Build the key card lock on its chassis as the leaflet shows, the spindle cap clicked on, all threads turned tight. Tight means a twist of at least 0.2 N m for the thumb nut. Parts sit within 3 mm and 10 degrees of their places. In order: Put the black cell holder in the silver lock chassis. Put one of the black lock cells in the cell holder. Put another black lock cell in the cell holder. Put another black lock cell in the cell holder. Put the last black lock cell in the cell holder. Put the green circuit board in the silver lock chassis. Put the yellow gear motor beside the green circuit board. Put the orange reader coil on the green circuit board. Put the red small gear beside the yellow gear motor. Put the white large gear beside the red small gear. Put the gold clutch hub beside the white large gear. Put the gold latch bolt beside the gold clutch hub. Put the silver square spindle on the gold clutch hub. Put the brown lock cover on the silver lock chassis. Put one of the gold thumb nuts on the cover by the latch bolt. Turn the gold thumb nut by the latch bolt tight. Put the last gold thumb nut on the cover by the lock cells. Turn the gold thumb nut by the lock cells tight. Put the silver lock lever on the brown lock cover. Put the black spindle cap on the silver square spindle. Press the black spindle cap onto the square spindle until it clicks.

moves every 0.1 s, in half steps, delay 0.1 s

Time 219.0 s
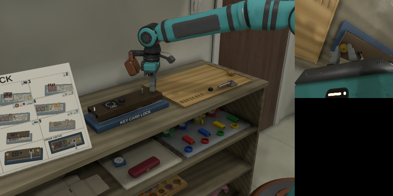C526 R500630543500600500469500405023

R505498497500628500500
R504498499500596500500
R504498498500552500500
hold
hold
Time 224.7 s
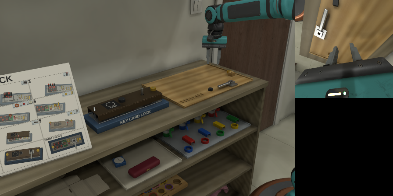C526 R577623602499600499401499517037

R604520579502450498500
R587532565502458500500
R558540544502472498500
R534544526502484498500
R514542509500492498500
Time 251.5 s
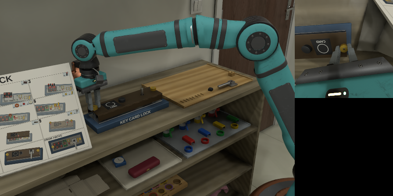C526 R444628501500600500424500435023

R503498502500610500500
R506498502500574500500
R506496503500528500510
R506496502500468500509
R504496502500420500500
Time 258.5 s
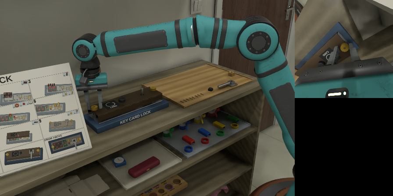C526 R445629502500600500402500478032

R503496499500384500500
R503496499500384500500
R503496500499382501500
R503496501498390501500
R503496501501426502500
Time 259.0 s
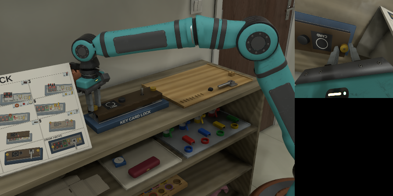C526 R445629502501600500460500408032

R502498501500472502481
R502496500500532500500
R502498500500580500500
R502498500500608500500
R503498501500618500500
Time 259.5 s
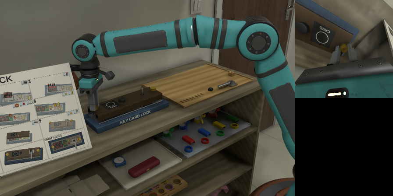C526 R445629502500600500470500404023

R503498501500618500500
R503498503500618500500
R503498503500616500500
R503498502500610500500
R503498503502574501500
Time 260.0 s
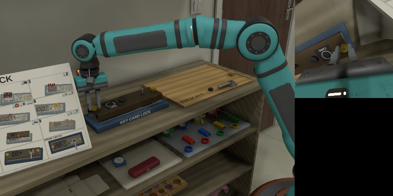C526 R444629501500600499405500468023

R506498503502536500500
hold
hold
hold
R506498504500456498510
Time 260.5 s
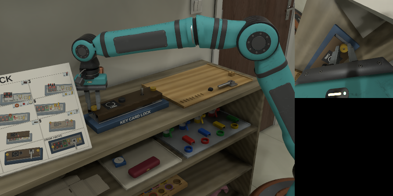C526 R444629501500600500400500501023

R506498504500416498509
R504498504500388500500
R502496500500384500500
R503496499500382500500
R503496499500382500500
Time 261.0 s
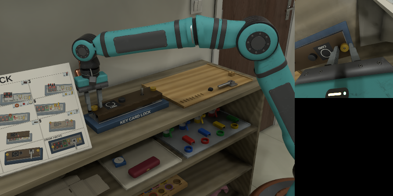C526 R445629502501600500417500444032

R503496500499384501500
R503496501499390503500
R503496501501426502500
R502496500500472500481
R502498500500534500500
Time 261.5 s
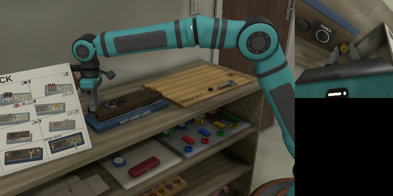C526 R445629502500600500489500401032

R502498500500580500500
R502498502500608500500
R503498501500616500500
R503498501500618500500
R504498502501618502500
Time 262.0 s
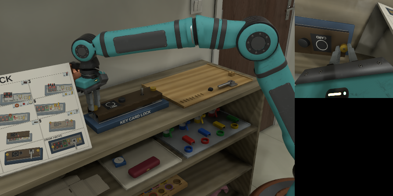C526 R444629501501600500437500422023

R503498503502616501500
R503498502500610500500
R503498503500574500500
R506498503500528500510
R506498502500468500509
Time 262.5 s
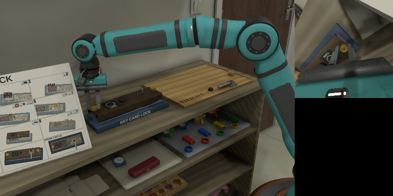C526 R444629501500600500400500497023

R504498502500420500500
R502498500500392500500
R502498500500384500500
R503496499500384500500
R503496499502384501500
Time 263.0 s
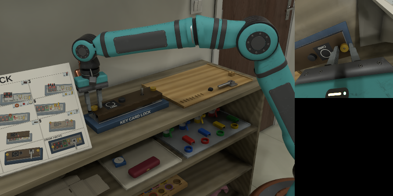C526 R444629502500600500417500444032

R503496500501384501500
R503496501500390500500
R503496501500424500500
R502498501498470500481
R502496502498534500500
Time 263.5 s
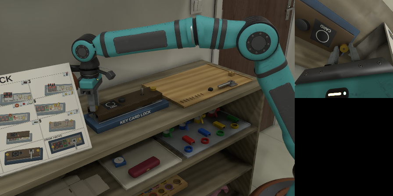C526 R444629502500600500489501401032

R504496500500582500500
R502496502500610500500
R503496501500616500500
R503496501500618500500
R504496502500618500500
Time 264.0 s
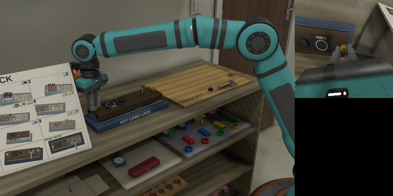C526 R444629501500600499438500422023

R504496501500618500500
R503496502501610498500
R506496502503576499500
R506496503502530500510
R506496502502468500509
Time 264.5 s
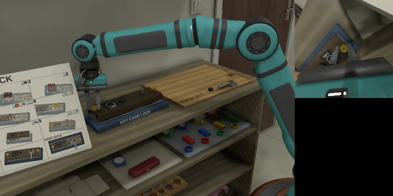C526 R444629501500600499400500496023

R504496502500420498500
R502498500500392498500
R502498500500384500500
R503496499499384502500
R503496499500384500500
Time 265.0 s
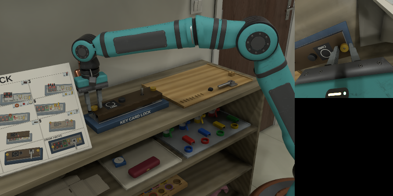C526 R445629502500600500417500444032

R503498500500384500500
R503498501500390500500
R503496501498424501500
R502496501500470500481
R502496502500534500500
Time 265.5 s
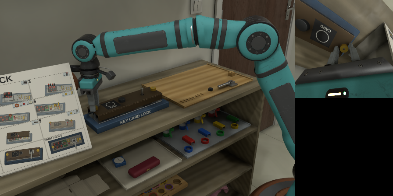C526 R445629502500600500489500401032

R502496500500582500500
R502496500500610502500
R503496501501616502500
R503496501500616500500
R504496502500616500500
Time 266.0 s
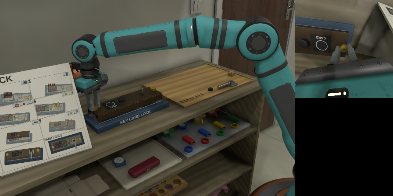C526 R444629501500600500437500422023

R503496503500616500500
R503496502500610500500
R505496504500576500500
R506496503
hold
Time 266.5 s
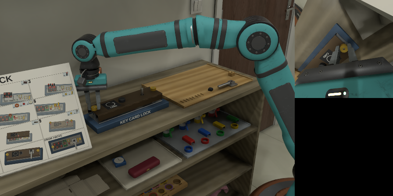C526 R444629501500600499400500497023

hold
R506496502502458498510
R506496504502416500509
R504496502500388500500
R502498500500384500500
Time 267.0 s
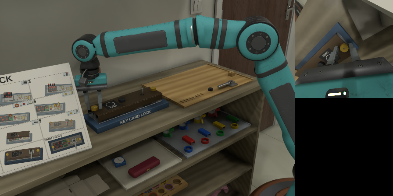C526 R445629502500600500402500478032

R503498499500382500500
R503498499500382500500
R503496500500384500500
R503496501500392500500
R503496501500426500500
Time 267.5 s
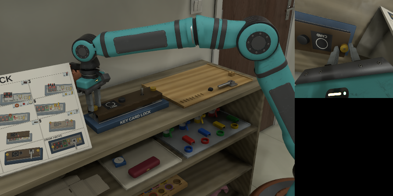C526 R445629502501600500461500408032

R502496501500470500481
R502498500500532502500
R502498500500580502500
R502498502500610500500
R503498501500618500500
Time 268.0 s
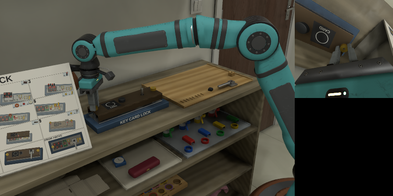C526 R445629502500600500470500404023

R503498501500618500500
R504498502500618500500
R503498503500618500500
R503498502500612500500
R506496502503578499500
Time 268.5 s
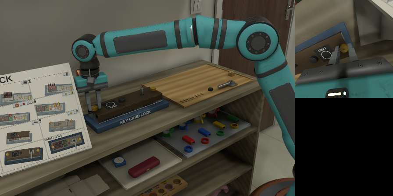C526 R444629501500600499406500467025

R506496501502530498508
R506496502502468498500
R504496502500422500500
R502498500500394500500
R502498500500384500500
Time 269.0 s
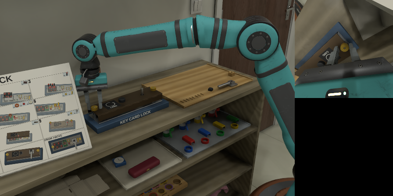C526 R445629502500600500403500477032

R503498499500382500500
R503496499500384500500
R503496500499384501500
R503496501498390501500
R503496501500424500500
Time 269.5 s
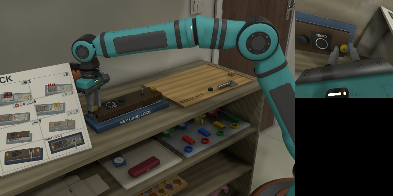C526 R445629502500600500460500408032

R502498501500472500481
R502498500500534500500
R502498500500582500500
R502496500500610500500
R503496501500618500500
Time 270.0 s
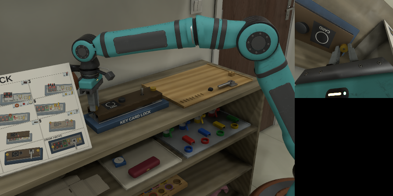C526 R445629502500600500470500404025

R503496501501618502500
R504496502501616502500
R504496501500616500500
R503496502501610498500
R503498503501576498500
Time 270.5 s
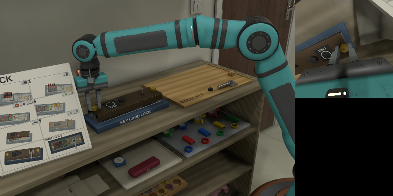C526 R444629501499600499406499467025

R506498503500530498508
R506498500500470500500
R504496500500422500500
R502496500500392500500
R502496500500384500500
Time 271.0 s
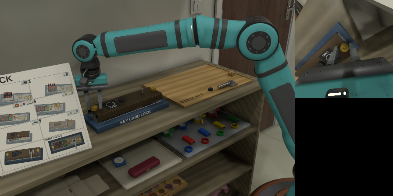C526 R445629502500600500403500478032

R502498501500384500500
R503496499500384500500
R503496500500384500500
R503496501499390503500
R503496501499424503500
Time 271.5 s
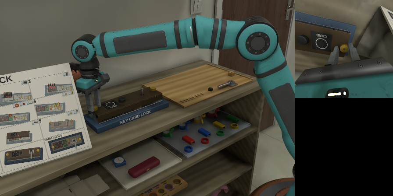C526 R445629502501600500460501408032

R502496501500468500481
R502498500500514500500
R502498500500540500500
R502498500500536500500
R502498502500520500500
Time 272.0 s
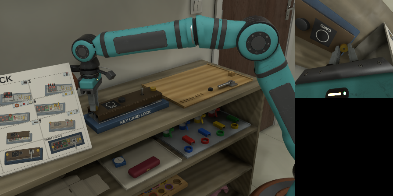C526 R444629502500600500482500402025

R502498501
hold
hold
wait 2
R502498501500526500500
R502498501500550500500
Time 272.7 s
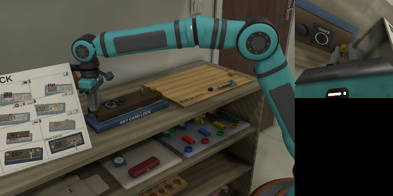C526 R444629502500600500473500404025

R503498501500568500500
R503498501500570500500
R503498501501570502500
R504498502501568502500
R504496502501570499500
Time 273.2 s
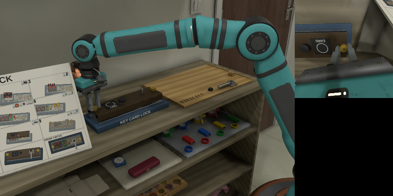C526 R444629501500600500430500429024

R504496501501568499500
R503496502501546498500
R503496502500522500500
hold
hold
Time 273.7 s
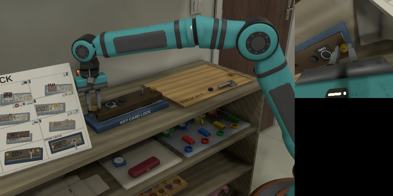C526 R444629501500600500409500458025

R505496503500502500510
R505496502500502500507
hold
R503488499
R503474499
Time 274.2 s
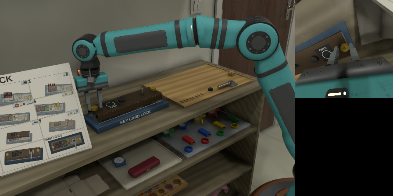C526 R445629502500600499409500459032

R503456499
R505448502502500501504
R518456508500504500500
R534472517500508500500
R563486534500516500500
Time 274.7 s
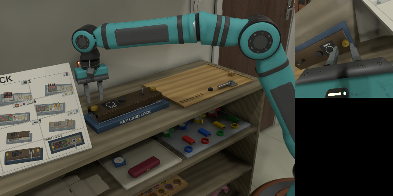C526 R446620502500600500408500460036

R592494550500524500500
R617494563500530500500
R630496570500534500500
R637496573500536500500
R639498575500536500500
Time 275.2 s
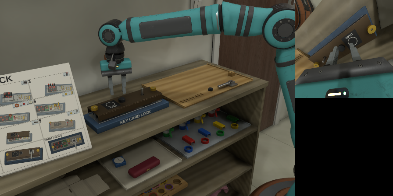C526 R469620515500600499402500481036

R638496573502536500500
R637498575502536498500
R637496574502536498500
R637498574500536498500
R638496574500536500500
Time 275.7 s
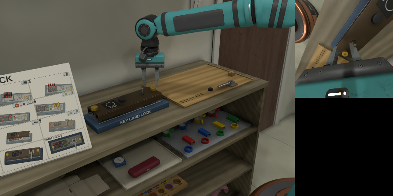C526 R501620532500600500401500510036

R639498575500536500500
R639496575502536498500
R638498574501536498500
R637496574501536497500
R637496574502536499500
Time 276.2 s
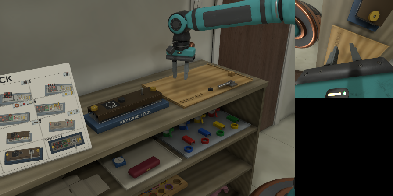C526 R533620549500600499408500538036

R637496574502536499500
R637498575502536499500
R636498575501536497500
R637498573501536497500
R636502574502534499500
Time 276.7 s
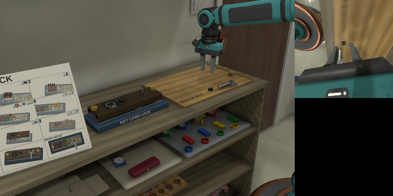C526 R564620566499600499423500563036

R631508571502534499500
R614524562503530497500
R594536551501524496500
R564546535501516498500
R539550522501510498500
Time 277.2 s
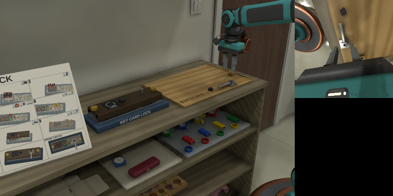C526 R590625581499600499440500580036

R517550510
R506544502
R501534498
R500522497
R501512498
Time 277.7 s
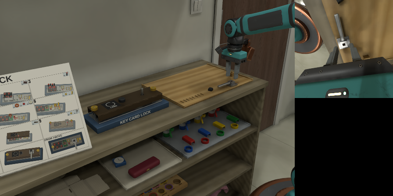C526 R594635583500600500442500582036

hold
R501500498
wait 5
R498498496
hold
hold
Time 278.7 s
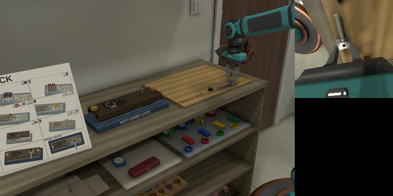C526 R594637583500600500442500582036

hold
R501504498
R501510498
R501516498
R501518498
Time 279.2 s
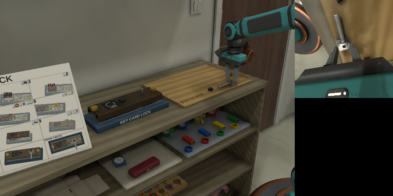C526 R593638582500600500442500582036

R501518498
R501516498500500500497
R500510497
R500504497500500500479
hold
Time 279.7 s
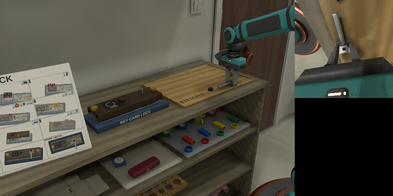C526 R593642582500600500442500582024

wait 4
R501496498
R501490498
R500480497
R492458494500498500500
R481438489500492500500
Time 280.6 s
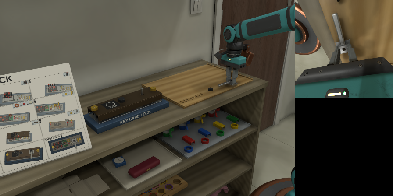C526 R593640582500600500442500582023

R457420477500480500500
R430412467500468500500
R400410452500456500500
R380412442499450501500
R369422435500444503500
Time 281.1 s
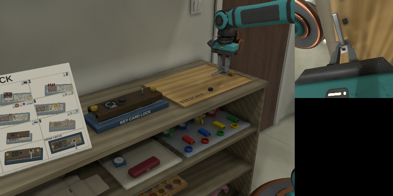C526 R579622576501600500426501567023

R367434433500442503500
R366456432498440501500
R365474433498440501500
R363490435498440501500
R363494435499440503500
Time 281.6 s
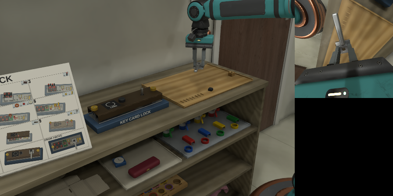C526 R548611561501600500403501526023

R365498433498440502500
R365498434498442502500
R364500435498442502500
R364500434498442502500
R369504436500442502500
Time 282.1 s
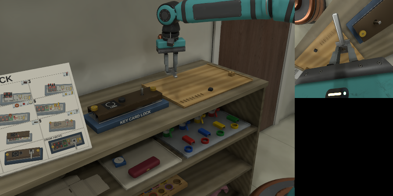C526 R516611546501600500402501479023

R376506438499444502500
R395514449499452502500
R417520461499462502500
R446524474499476502500
R469526485499486502500
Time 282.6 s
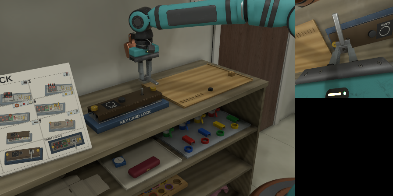C526 R491614534500600500417501444023

R489522495
R498518499
R503514500
R503510500
hold
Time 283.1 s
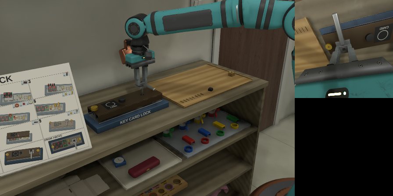C526 R488619533500600500419500441023

hold
R502498501
hold
hold
R503496500
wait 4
R503496502
hold
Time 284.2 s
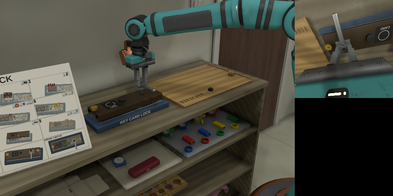C526 R488620533500600500419500441023

hold
R503496500
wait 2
R504498498500496500500
R504500498500494500500
R504502498500498500500
R503502500500502500500
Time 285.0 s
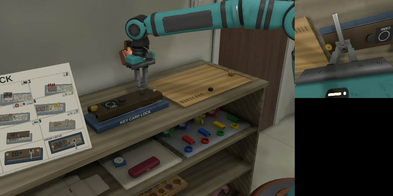C526 R489620533500600500421500439023

R503504500
R503504500
R503508500
R503510500
R503512500
